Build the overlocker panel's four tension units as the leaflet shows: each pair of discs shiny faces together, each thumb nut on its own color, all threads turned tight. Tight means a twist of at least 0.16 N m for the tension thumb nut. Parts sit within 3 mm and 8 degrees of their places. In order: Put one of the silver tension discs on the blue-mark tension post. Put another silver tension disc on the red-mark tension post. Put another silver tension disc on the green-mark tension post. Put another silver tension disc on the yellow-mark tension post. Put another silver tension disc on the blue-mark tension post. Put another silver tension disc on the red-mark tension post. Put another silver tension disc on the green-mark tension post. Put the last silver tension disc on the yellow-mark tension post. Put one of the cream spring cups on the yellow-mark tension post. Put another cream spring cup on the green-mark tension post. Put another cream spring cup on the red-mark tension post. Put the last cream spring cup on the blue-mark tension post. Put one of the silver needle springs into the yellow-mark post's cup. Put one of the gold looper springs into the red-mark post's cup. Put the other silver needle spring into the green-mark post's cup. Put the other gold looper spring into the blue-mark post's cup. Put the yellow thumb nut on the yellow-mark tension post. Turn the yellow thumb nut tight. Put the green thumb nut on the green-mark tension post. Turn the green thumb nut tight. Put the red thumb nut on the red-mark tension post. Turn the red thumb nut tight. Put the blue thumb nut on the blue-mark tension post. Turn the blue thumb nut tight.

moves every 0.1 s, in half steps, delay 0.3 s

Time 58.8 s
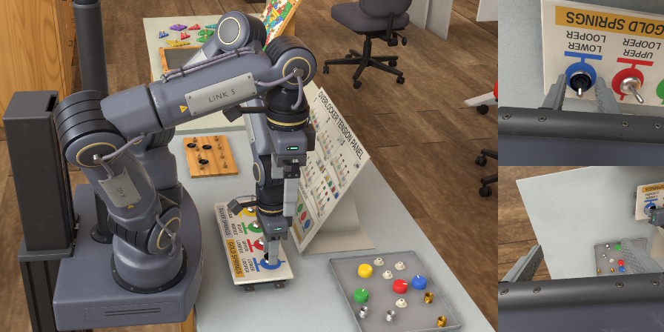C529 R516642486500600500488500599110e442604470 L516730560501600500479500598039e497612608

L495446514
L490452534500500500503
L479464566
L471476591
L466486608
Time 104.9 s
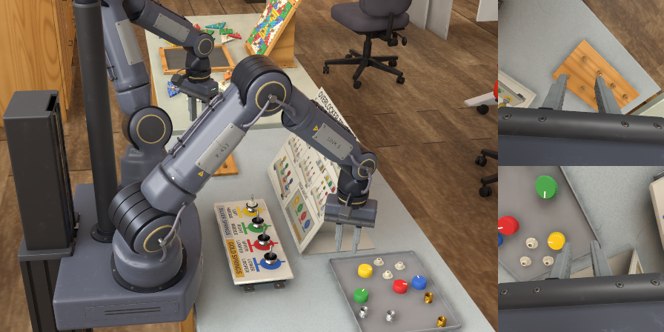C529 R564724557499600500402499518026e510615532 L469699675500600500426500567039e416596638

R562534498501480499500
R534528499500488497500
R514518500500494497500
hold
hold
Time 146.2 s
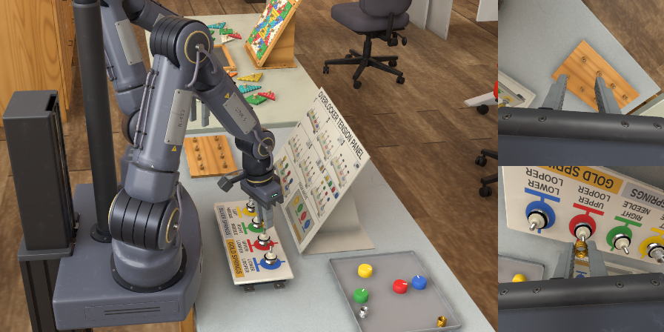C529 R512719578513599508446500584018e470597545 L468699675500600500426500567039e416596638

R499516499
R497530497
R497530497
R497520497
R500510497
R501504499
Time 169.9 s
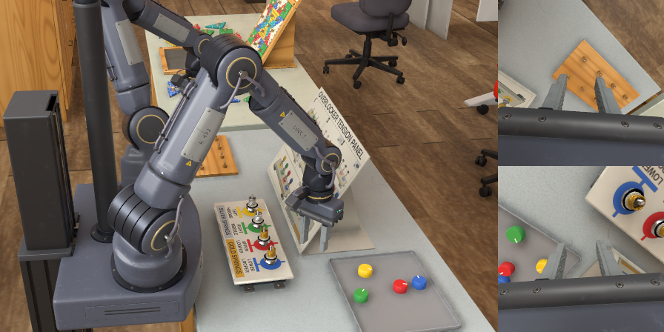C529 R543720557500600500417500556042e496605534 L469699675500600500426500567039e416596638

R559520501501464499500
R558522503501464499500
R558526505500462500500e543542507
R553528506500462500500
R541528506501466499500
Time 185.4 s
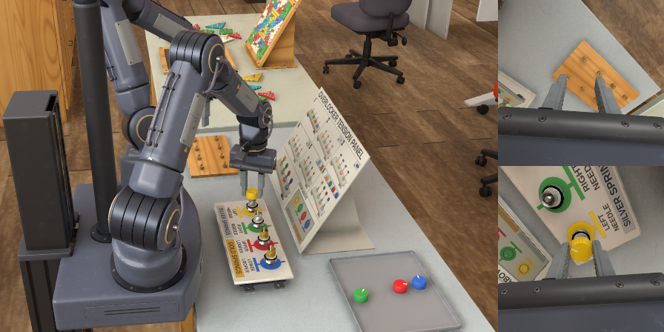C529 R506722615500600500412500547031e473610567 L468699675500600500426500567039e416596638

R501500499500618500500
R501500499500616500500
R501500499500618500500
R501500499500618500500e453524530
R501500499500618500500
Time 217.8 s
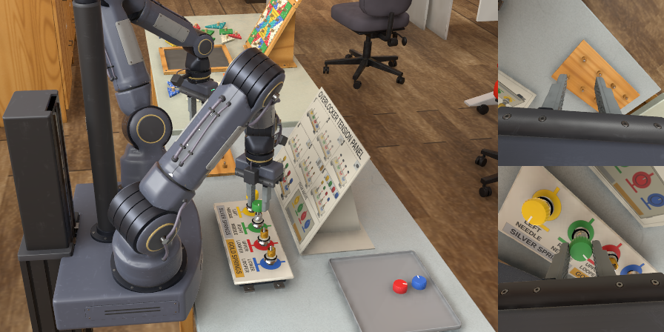C529 R509719597501600500583499444031e504611537 L469699675500600500426500567039e416596638

R499502499
hold
hold
R499498499500546500500
R499498499500592500500
R499498499500614500500
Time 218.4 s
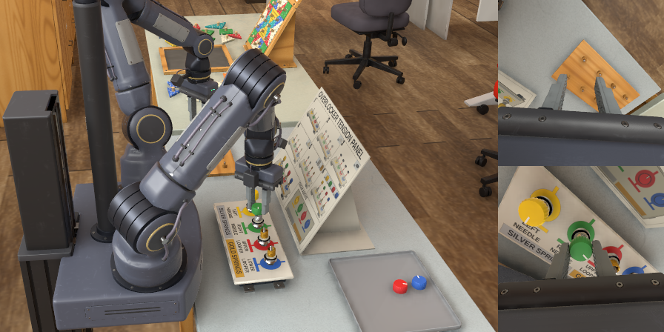C529 R509721597500600500581500442031e504611538 L469699675500600500426500567039e416596638

R500498497500618500500
R500498497500618500500e458482527
R500498497500616500500
R500498497500616500500
R500498497500620500500
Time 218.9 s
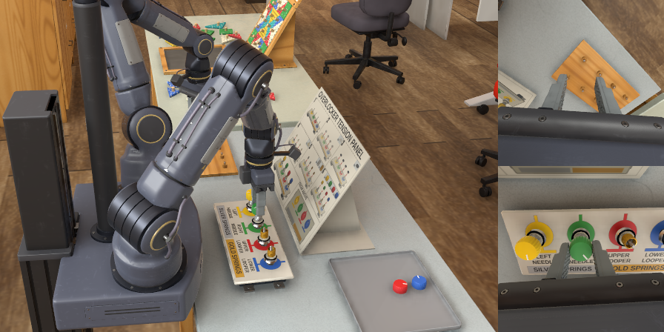C529 R509721597500600500504500400031e496607543 L469699675500600500426500567039e416596638

R500498497500616500500
R500498497499618499500
R500498497499614499500e456492532
R500498497499618499500
R498498496500618500500
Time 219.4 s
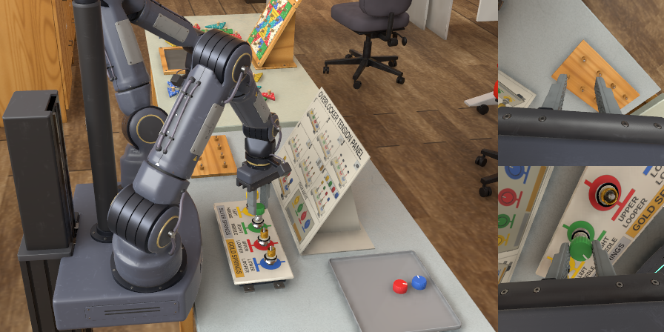C529 R509721597500600500417500444031e487605549 L468699675500600500426500567039e416596638

R498498496500616500500
R498498496499616499500
R498498496499618499500e453504535
R497498497500618500500
R499498499500618500500
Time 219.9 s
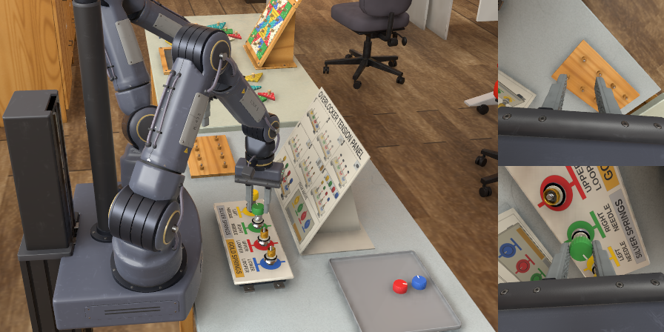C529 R509721597500600500415500553031e476604557 L469699675500600500426500567039e416596638

R499498499500618500500e451514537
R499498499500616500500
R499498499500614500500
R499498499500618500500
R499498499500616500500
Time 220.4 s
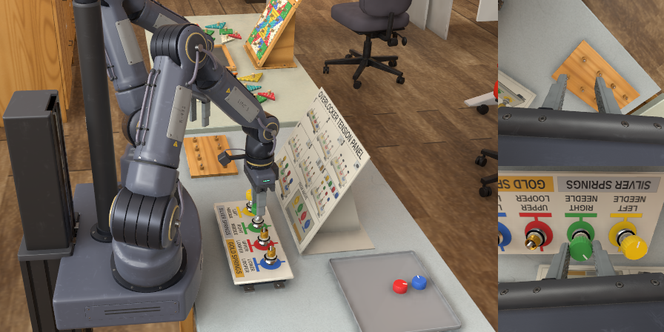C529 R509721597500600500492500600031e465606565 L469699675500600500426500567039e416596638

R499498499500618500500
R499498499500616500500e456530538
R499498499500614500500
R499498499500618500500
R499498499500618500500
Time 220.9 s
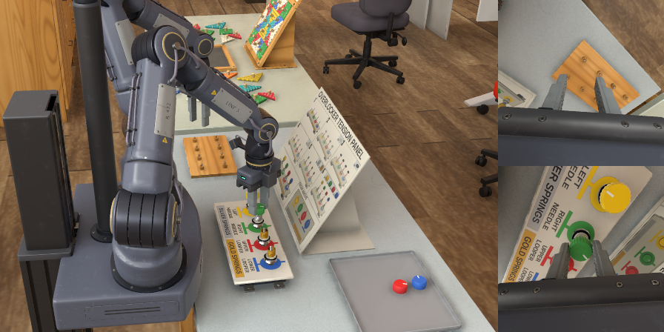C529 R509721597500600500587500550031e454612574 L469699675500600500426500567039e416596638

R499498499500618500500e464538532
R499498499500612500510
R499498499500572500508
hold
R499498499500504500500
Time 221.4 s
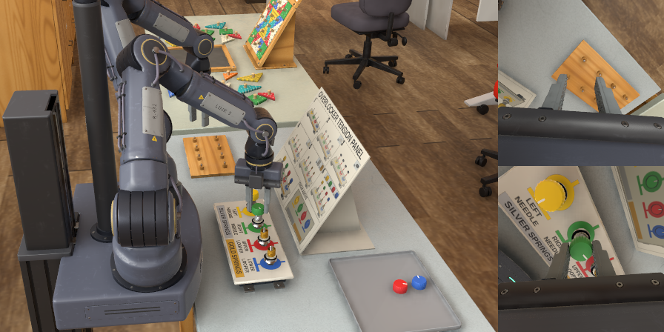C529 R509722597500600500592500461031e445621582 L468699675500600500426500567039e416596638

R498500496500500500500
hold
hold
R500498497
hold
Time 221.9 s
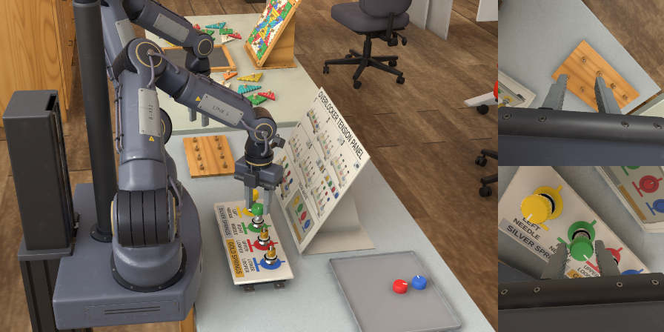C529 R509721597500600500586500449039e444621582 L468699675500600500426500567039e416596638

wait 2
R499500499500454500500
R499500499500408500500e522474480
R500498497500384500500
R500498497500384500500
R499498499500382500500e537468469
R499500499500382500500
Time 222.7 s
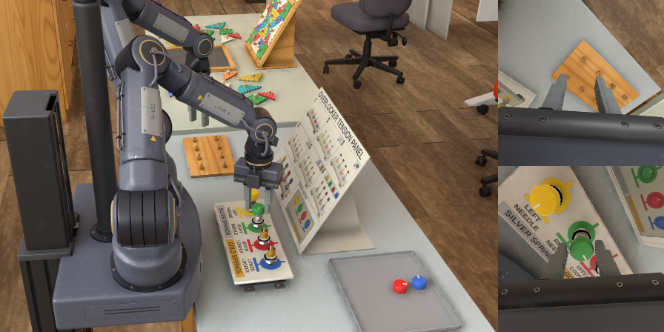C529 R509721597500600500599500487039e448617579 L468699675500600500426500567039e416596638

R500500497500384500500
R500498497500382500500e540476469
R499498499500382500500
R499498499500382500500
R499498499500386500500
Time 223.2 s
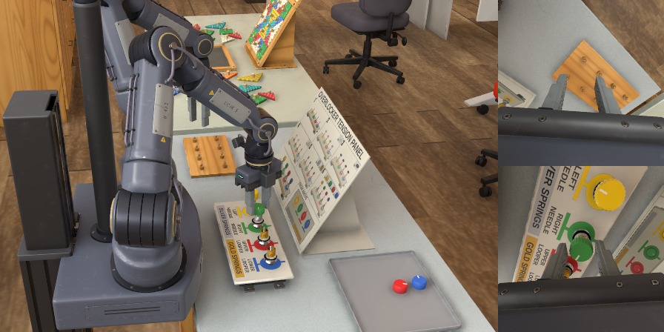C529 R509721596500600500553500585039e458609570 L469699675500600500426500567039e416596638

R500498497500386500500
R499500499500382500500e542490471
R500500497499384501500
R499498499500380500500
R499498499500382500500
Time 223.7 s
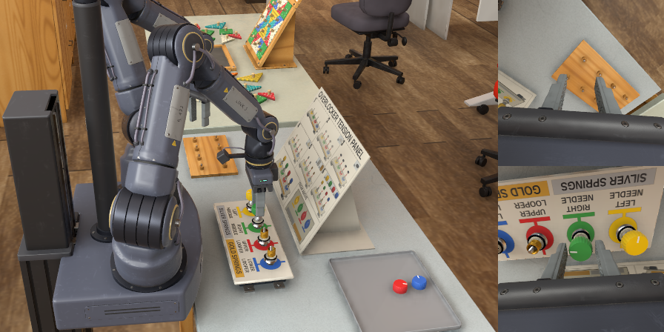C529 R509721597500600500455500589039e469605562 L469699675500600500426500567039e416596638

R497500497500384500500
R498500496500384500500e539500473
R500498497500382500500
R499498499500384500500
R499498499500382500500
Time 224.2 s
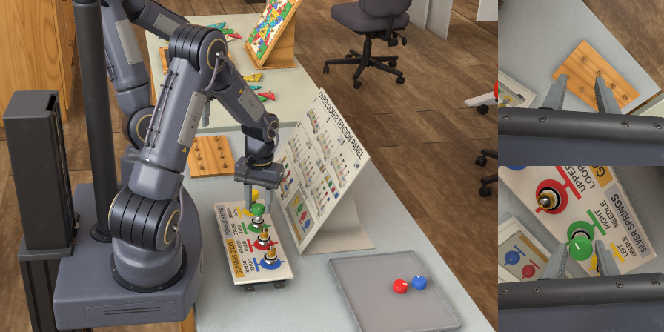C529 R509722597500600500401500515039e480604554 L469699675500600500426500567039e416596638

R497500497500382500500
R499500499500382500500e536508476
R499500499500382500500
R500498497500384500500
R498498496500384500500
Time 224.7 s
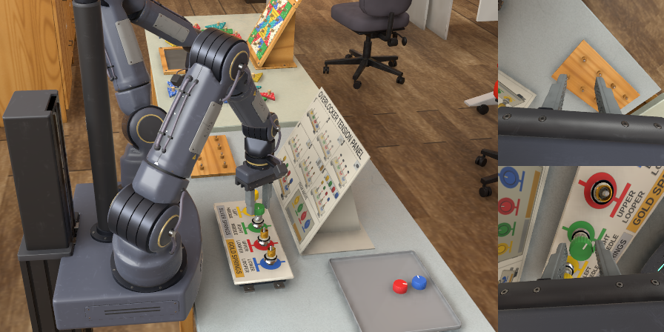C529 R509721597500600500445500417039e490605547 L469699675500600500426500567039e416596638

R498498496500384500500
R499500499500382500500e535516478
R499500499501382501500
R499500499500392500500
R499498499500428500500
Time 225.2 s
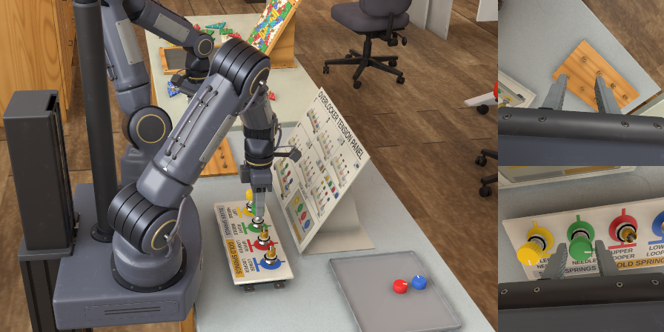C529 R509721596500600500534499406039e500609540 L469699675500600500426500567039e416596638

R497498497500472500500
hold
R497500497500500500482
hold
hold
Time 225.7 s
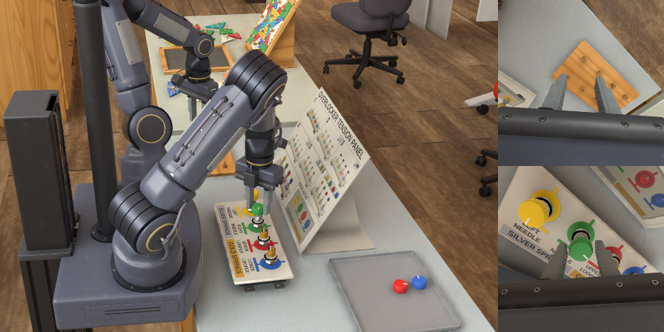C529 R509721597500600500583500444039e505612537 L469699675500600500426500567039e416596638

R500498497
hold
hold
hold
hold
